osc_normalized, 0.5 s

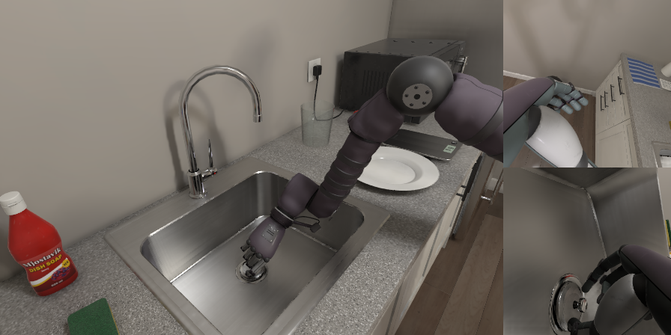R 328 -770 765, 19 -48 -86, 94 34 2, 24, tips 15 14 139, 16 70 141, 7 35 72, -9 34 62, -22 33 57. L 490 30 1352, -3 -79 -61, -90 -24 36, 114, tips 15 24 137, 21 -109 141, 4 -109 141, -13 -110 136, -28 -111 118. Camera 721 -345 1406, -61 -62 -50, -69 72 -6

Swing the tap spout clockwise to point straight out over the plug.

[-0.020, 0.001, 0.173, -0.010, -0.005, 0.000, 0.57, 0.000, 0.000, 0.000, 0.000, 0.000, 0.000, 0.000, 0.000, 0.030, 0.000, -0.007, 0.030, 0.000, -0.002, 0.017, 0.000, 0.000, 0.000, 0.000, 0.000, 0.000, -1.00, 0.000, 0.000, 0.000, 0.000, 0.000, 0.000, 0.000, 0.000, 0.000, 0.000, 0.000, 0.000, 0.000, 0.000, 0.000]
